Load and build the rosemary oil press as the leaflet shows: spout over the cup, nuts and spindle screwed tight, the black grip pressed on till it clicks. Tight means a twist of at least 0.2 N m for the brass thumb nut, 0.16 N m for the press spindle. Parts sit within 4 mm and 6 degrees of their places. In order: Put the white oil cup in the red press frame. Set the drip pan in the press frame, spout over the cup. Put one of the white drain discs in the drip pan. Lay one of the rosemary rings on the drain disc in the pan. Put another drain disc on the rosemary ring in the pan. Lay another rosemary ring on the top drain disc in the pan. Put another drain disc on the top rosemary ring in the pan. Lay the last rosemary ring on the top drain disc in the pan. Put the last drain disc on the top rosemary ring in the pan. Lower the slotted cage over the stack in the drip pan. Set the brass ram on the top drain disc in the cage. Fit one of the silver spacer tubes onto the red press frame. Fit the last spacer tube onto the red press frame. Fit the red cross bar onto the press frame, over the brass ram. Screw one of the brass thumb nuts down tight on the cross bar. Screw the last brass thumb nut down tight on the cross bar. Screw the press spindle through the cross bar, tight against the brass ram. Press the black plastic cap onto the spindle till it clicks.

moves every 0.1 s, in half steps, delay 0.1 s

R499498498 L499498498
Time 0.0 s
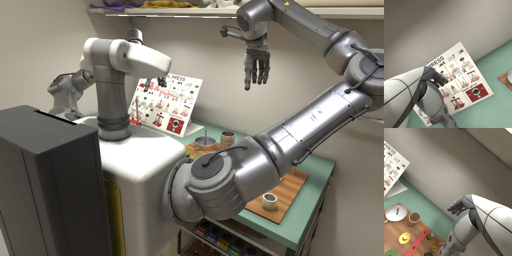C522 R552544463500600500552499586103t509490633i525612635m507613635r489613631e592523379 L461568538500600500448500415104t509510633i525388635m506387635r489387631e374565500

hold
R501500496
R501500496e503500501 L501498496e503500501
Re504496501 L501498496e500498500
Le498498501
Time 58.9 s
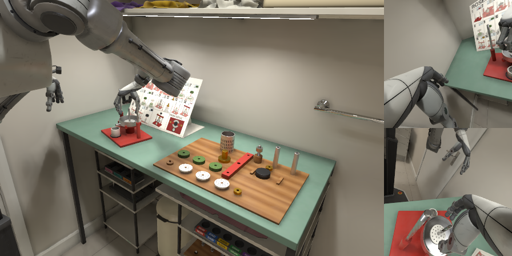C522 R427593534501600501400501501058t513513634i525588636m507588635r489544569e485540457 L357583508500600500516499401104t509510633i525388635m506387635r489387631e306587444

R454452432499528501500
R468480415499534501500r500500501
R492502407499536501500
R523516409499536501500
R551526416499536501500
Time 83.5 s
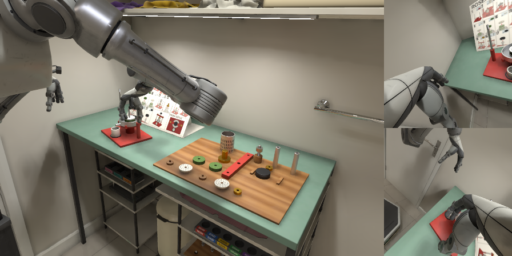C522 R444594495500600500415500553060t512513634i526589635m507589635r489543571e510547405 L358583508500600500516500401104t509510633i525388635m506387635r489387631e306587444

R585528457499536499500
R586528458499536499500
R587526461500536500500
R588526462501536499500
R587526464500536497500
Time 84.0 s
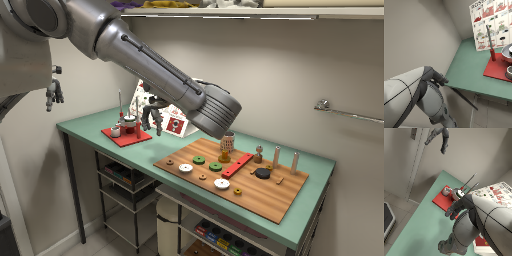C522 R468601484499600500438500578060t512513634i526589635m507589635r489543571e513544381 L358583508500600500516500401104t509510633i525388635m506387635r489387631e306587444

R587526464500536497500
R587526466499536499500
R588526468499536499500
R587526469501536499500
R583524471501534499500
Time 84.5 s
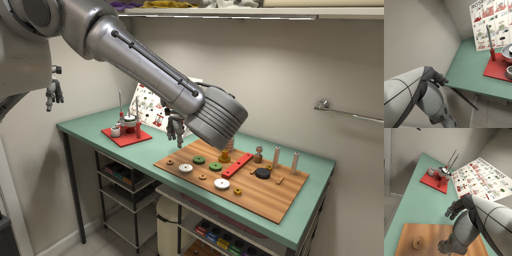C522 R492608475499600499467500594060t512513634i526589635m507589635r489543571e511542366 L358583508500600500516500401104t509510633i525388635m506387635r489387631e306587444

R573520475500530497500
R560518480500526497500
R545514485500520497500
R534510488499516499500
R521504492
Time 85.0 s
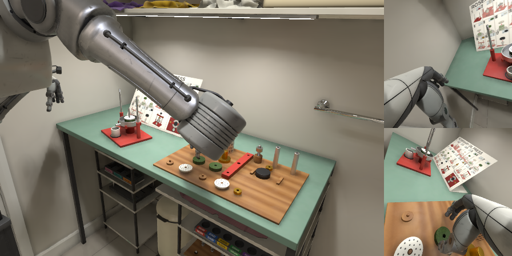C522 R509613470500600500491500600060t512513634i526589635m507589635r489543571e509543360 L358583508500600500516500401104t509510633i525388635m506387635r489387631e306587444

R508500497501504499500
hold
R496498499
hold
hold
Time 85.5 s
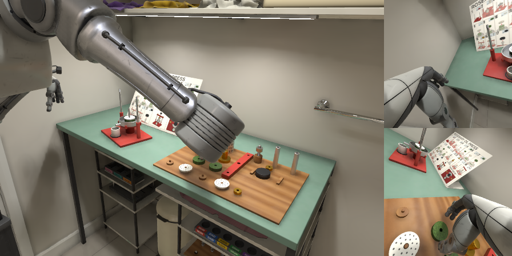C522 R511614469500600500494500600060t512513634i526589635m507589635r489543571e508543359 L358583508500600500516500401104t509510633i525388635m506387635r489387631e306587444

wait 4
R496498502
hold
hold
hold
R496516499
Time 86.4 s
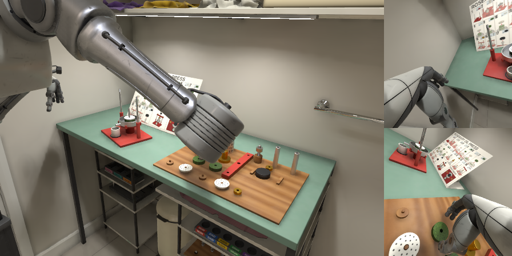C522 R511614470500600500494500600060t512513634i526589635m507589635r489543571e508544359 L358583508500600500516500401104t509510633i525388635m506387635r489387631e306587444

R494534500
R496534502
R497522500t500502500i500498500m500498500
R499512499t501505500i500495500m500495500
R497504497m500495500
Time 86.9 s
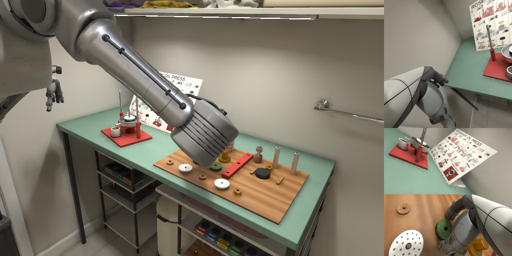C522 R511621470500600500494500600058t513514634i526588635m507588635r489543571e506548361 L358583508500600500516500401104t509510633i525388635m506387635r489387631e306587444

Rt501505500i500495500m500495500
Rt501504500i500495500m500495500
R497498500i500495500m500495500
Rt501503500i500495500m500495500
Rt500499500i500495500m500500499
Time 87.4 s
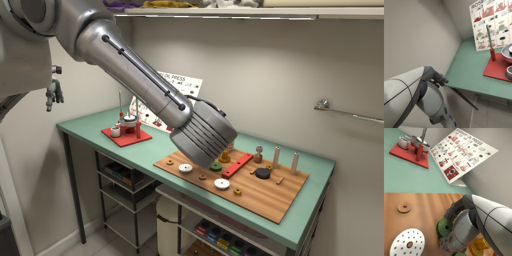C522 R511621470500600500494500600045t513519634i526580636m507581636r489543571e506548361 L358583508500600500516500401104t509510633i525388635m506387635r489387631e306587444

Rt500504500i500498500m500498499
Rt501512498i499496499m500495498r500500498
Rt502520497i499493498m500491498r500500497
R497496500t501520496i499492498r500500497
R490478502499498499500t501519497i499490498m499490498r500500497
R479456505499494499500t501519496r500500497
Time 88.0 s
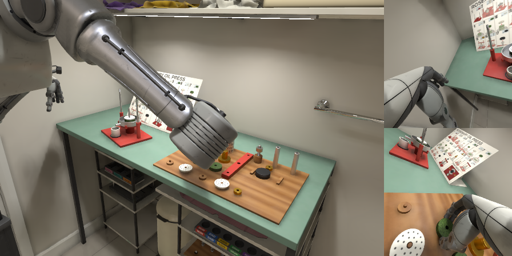C522 R511621470500600500494500600042t514520634i526579635m507580635r489544568e506547361 L358583508500600500516500401104t509510633i525388635m506387635r489387631e306587444

R452448513500486500500t501519496r500500497
R427450522500476500500t501519496r500501497e513492518
R410456528500470500500t501519496r500501497
R405460531500468500500t501519496m500490497r500501497
R400466533499466501500t501519496r500501497
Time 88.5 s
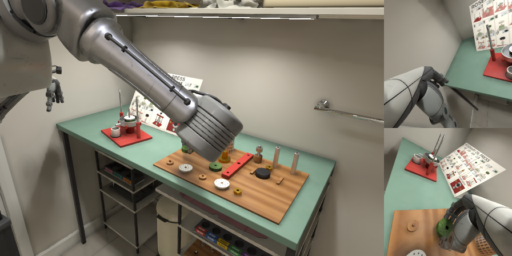C522 R494609475501600500475500597042t514520634i526579635m506580635r489545563e509545366 L358583508500600500516500401104t509510633i525388635m506387635r489387631e306587444

R400470533499466501500t501519496
R402472534500466503500t501519496r500501499
R401472535501466501500t501519496r500501499
R401472538501466501500t501519496
R399472540499466501500t501519496
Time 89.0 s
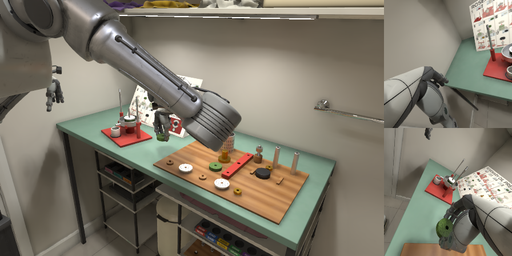C522 R469602484501600500447500585042t514520634i526578635m506579635r489546560e510549383 L358583508500600500516500401104t509510633i525388635m506387635r489387631e306587444

R402472540499466501500t501519496
R405472542500466500500t501519496
R405472545501466501500t501519496
R408474548500468503500t501519496
R410472552499468501500t500519496e469502608
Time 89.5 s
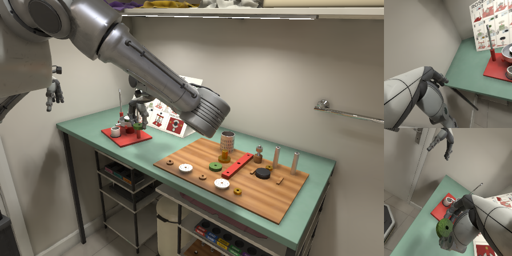C522 R444595496501600500423500564042t514520634i526578635m506579635r489546560e507551409 L358583508500600500516500401104t509510633i525388635m506387635r489387631e306587444

R414472556500466500500t500519496e464496611
R418472563501466501500t500519496
R428474570501468501500t500519496
R447474582500468500500t500519496
R469474589500468500500t500519496
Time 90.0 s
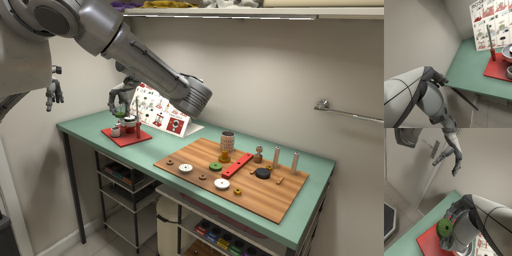C522 R423589513501600500407501538042t514520634i526578635m506579635r489546560e496546440 L358583508500600500516500401104t509510633i525388635m506387635r489387631e306587444

R500478585501470501500t500519496
R525482576501472501500t500519496
R536488558501478501500t500519496m500490497
R537496540503482500500t500519496
R525508521t500519496
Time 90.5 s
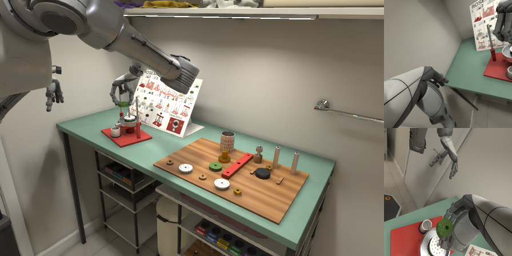C522 R425585532500600499401500515042t514520634i526578635m506579635r489546560e490536455 L357583508500600500516500401104t509510633i525388635m506387635r489387631e306586444

R512512508501496499500t500519496
R503510500t500519496
Rt500519496
R500500497t500519496
Rt500519496
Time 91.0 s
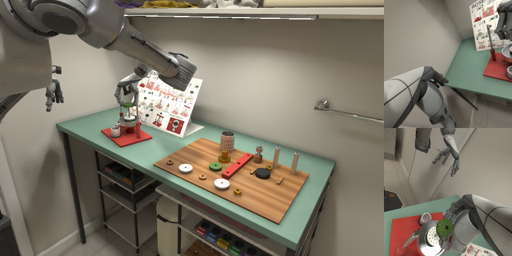C522 R428587535501600500400501510042t514520634i526578635m507579635r489546560e489535457 L357583508500600500516500401104t509510633i525388635m506387635r489387631e306586444

Rt500519496
Rt500519496
Rt500519496
Rt500519496
R501498496t500519496
Rt500519496
Rt500519496
Rt500519496
Rt499519496
Rt499519496m500490497
Rt499519496
R503500497t499519496
R503506497499500501500t499519496
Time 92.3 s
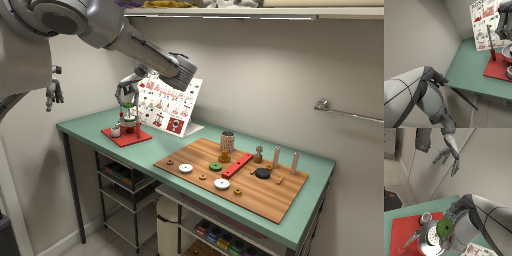C522 R428587535501600500400501510042t514520634i526578635m507579635r489546560e489536457 L357583508500600500516500401104t509510633i525388635m506387635r489387631e306587444

R500516497t499519496
R499526499t499519496
R500536497t499519496
R500538497t499519496
R500536497t499519496
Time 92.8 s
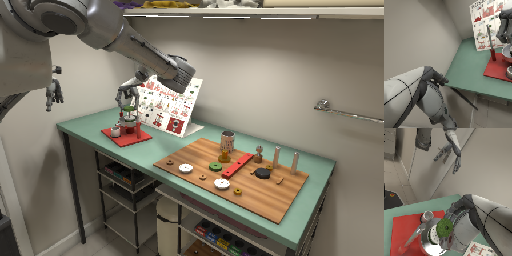C522 R429594535500600499400500510042t514520634i526578635m507579635r489546560e487539456 L357583508500600500516500401104t509510633i525388635m506387635r489387631e306587444

R500528497t499519496
R500518497t499519496
R500510497t499509499i499495500m500495499
R500504497t500499500i500499500m500499500
R500502497i500501500m500501500
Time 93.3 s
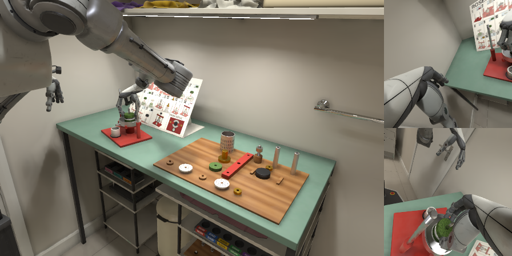C522 R429600535500600499400500510042t514520634i526579635m507580635r489546560e485541456 L357583508500600500516500401104t509510633i525388635m506387635r489387631e306587444

hold
Rt500500499i500501500m500501500
Rt500499500i500501500m500501500
Rt499496500i500504500m500504500
hold
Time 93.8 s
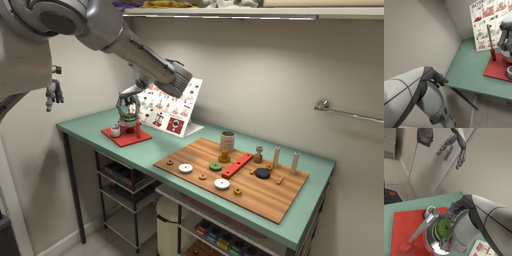C522 R429601535500600499400500510047t513518633i526581636m507582635r489546560e485541456 L357583508500600500516500401104t509510633i525388635m506387635r489387631e306587444

Rt500499500i500503500r500499502
R496486496t500499500i500503500m500502500r500499506
R488464489500504500500t500498500i499505500m500504500r500497507
R475452471500510500500r500498507
R457458443500518500500r500499505
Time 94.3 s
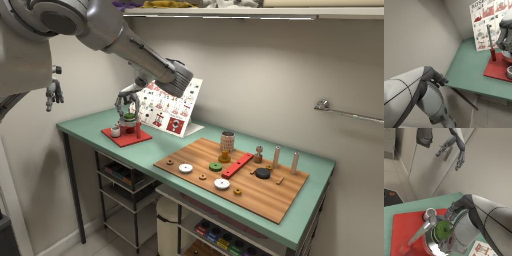C522 R428597534500600499401500511055t513515634i526586636m507587635r489545565e487540455 L357583508500600500516500401104t509510633i525388635m506387635r489387631e306587444

R457474418500524500500r500500504
R473492400501528501500
R500508392500528503500
R525518395499528501500
R548524402497528500500
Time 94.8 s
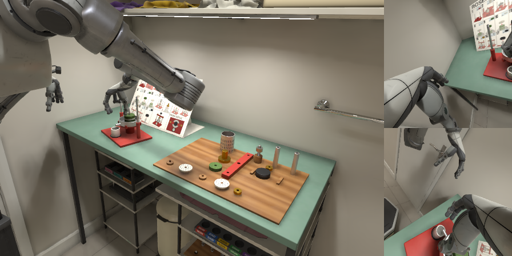C522 R421592511500600501406500535059t512513634i525589636m507589635r489543571e499549432 L357583508500600500516500401104t509510633i525388635m506387635r489387631e306587444

R561524409499528501500
R570524417500528500500
R576524423499528499500
R580524427499528499500
R583524433500528500500
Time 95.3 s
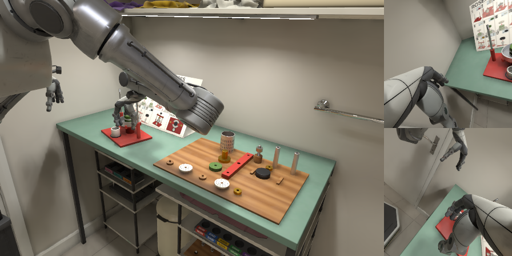C522 R439599488500600500419500558059t512513634i525589636m507589635r489543571e508551399 L358583508500600500516500401104t509510633i525388635m506387635r489387631e306587444

R584524437500526500500e517482389
R587524437499528499500
R587524439499528499500
R587524442499528499500
R592524444499528499500
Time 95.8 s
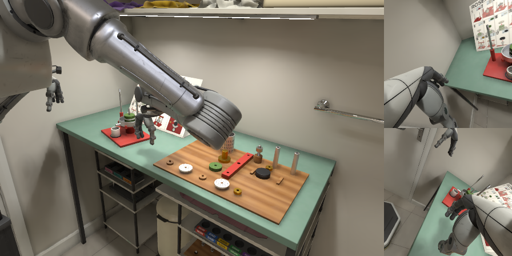C522 R460604473499600500434499575059t512513634i525589636m507589635r489543571e511546376 L358583508500600500516500401104t509510633i525388635m506387635r489387631e306587444

R590522445500528500500
R588522448501528499500
R585520451500526497500
R577518457499524499500
R567516464499520499500
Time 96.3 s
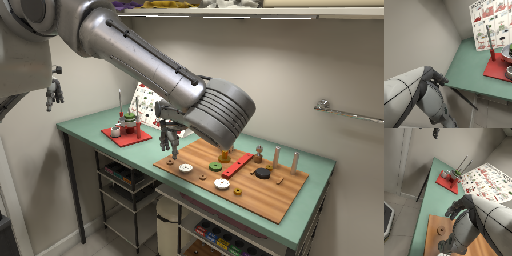C522 R487611458499600500458500591059t512513634i525589636m507589635r489543571e512533353 L358582508500600500516500401104t509510633i525388635m506387635r489387631e306587444

R552512472500516497500
R536508479501512499500
R522504488501508499500
R508500494
hold
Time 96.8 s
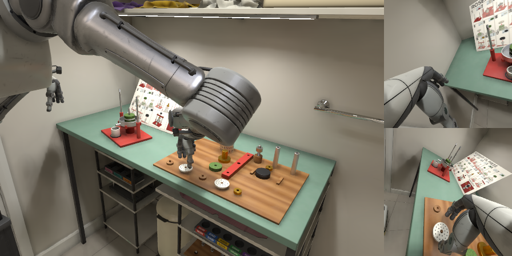C522 R498614453500600501468499595059t512513634i525589636m507589635r489543571e511530349 L358583508500600500516500401104t509510633i525388635m506387635r489387631e306587444

hold
hold
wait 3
R494498500
hold
hold
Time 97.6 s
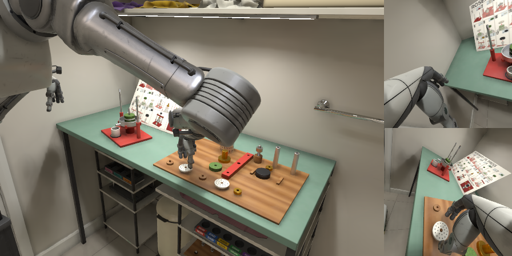C522 R498614453500600501468499595059t512513634i525589636m507589635r489543571e511530349 L358583508500600500516500401104t509510633i525388635m506387635r489387631e306587444

hold
R497516500
R497532500497500500500
R496532499
R496522499t500502500i500499500m500498500
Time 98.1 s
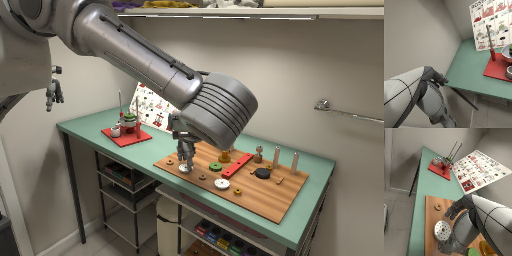C522 R498618453500600499468501595059t512513634i525589636m507589635r489543571e510533350 L358583508500600500516500401104t509510633i525388635m506387635r489387631e306587444

R497512500501500499500t501505500i500495500m500495500
R497504500m500495500
Rt501505500i500495500m500495500
Rt501504500i500495500m500495500
Ri500495500m500495500
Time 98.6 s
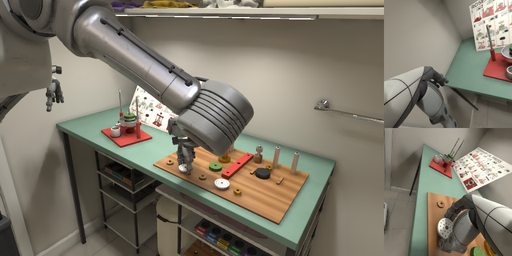C522 R498621453500600500468500595049t513518634i525583636m507583635r489543571e509535350 L358582508500600500516500401104t509510633i525388635m506387635r489387631e306587444

Rt500499500i500495500m500499500
Rt500502500i500498500m500498500
Rt501511498i500496499m500495498r500500498
R497494500t502520497i499493499m500491498r500500497
R494472500t502521496i499491498m500491497r500500497
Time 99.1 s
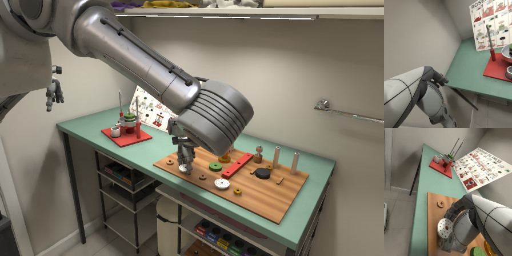C522 R498621453500600500468500595045t513519634i526580636m507581635r489543570e509535350 L358583508500600500516500401104t509510633i525388635m506387635r489387631e306587444

R487448505500496500500t502521496i499490498m499489497r500500497
R467434518500488500500t501520496i499489498r500500497e517478511
R442430533500482500500t501520496r500500497e518490528
R422440545500476500500t501521496m500489497r500501497e518504548
R411452554499472501500t501521496r500501497e516520565
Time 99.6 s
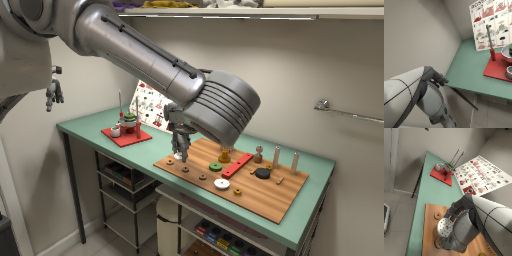C522 R491608457500600500461500592043t514520634i526579635m506580635r489543566e512531352 L358583508500600500516500401104t509510633i525388635m506387635r489387631e306587444

R405464556499470501500t501521496r500501497
R404470558500470500500t501521496i499490498r500501497
R404476558501468501500t501521496
R406478559501468501500t501521496r500501498
R404480561499470501500t501521496r500502499
